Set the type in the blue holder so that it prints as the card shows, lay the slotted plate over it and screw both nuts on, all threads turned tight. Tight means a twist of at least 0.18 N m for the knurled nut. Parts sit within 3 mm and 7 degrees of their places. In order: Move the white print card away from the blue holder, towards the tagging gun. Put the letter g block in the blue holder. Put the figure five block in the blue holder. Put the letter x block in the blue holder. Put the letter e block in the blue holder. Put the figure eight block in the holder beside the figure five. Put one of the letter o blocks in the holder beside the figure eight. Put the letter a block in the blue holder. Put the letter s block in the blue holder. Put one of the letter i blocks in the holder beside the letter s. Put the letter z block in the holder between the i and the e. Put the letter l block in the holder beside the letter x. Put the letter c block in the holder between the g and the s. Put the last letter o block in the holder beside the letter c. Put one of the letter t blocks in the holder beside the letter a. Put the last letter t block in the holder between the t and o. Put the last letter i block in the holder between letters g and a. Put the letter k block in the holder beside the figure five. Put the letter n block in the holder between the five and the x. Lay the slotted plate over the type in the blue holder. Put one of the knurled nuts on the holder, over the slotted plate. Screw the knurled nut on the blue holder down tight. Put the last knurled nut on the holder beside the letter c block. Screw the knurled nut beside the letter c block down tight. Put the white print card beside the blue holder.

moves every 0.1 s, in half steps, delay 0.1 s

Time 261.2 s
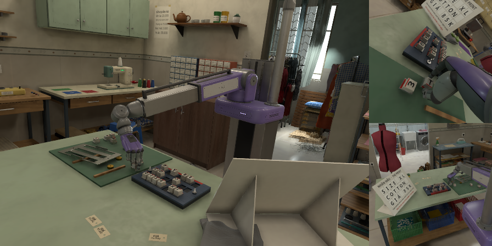C516 R457621501500600500569500428013t515525622i515570623m507536587r492531578l482532570e455566533

Rt500504501i500496500
Rt500504500i500495499
Rt500504500i501495499
Rt500501499i500499500
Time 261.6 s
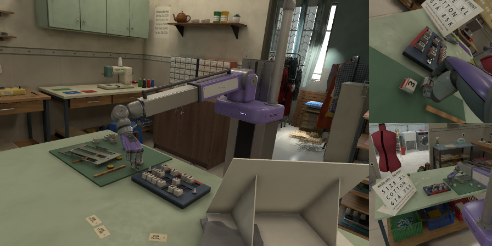C516 R457621501500600500569500428007t515529622i515566623m507536587r492531578l482532570e455566534

Rt501505498i501496499m500499498r500500497l500500498
R501488501t501506498i501495499m500498496r500499496l501499496
R501474501m500498496r500499496
R501454501t500504499m500498496r500499496l501499496
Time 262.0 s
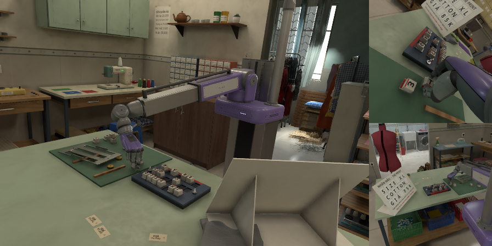C516 R457620501500600500569500428005t515530621i516565622m507535584r492531576l482531568e455565534

R500440503m500498496r500499496l501500496
R500446503m500499496r500499496l501500497
R501470501m500499496r500499496l501500497
R501490501
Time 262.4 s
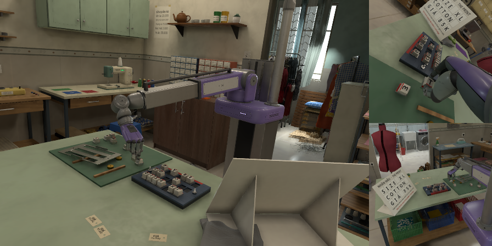C516 R457610501500600500569500428004t515530621i516565622m507533580r492529571l483531563e455556534

Rm500500497r500500497
hold
R501496501500502500500
R510484496500512500500
R522472488500526500500
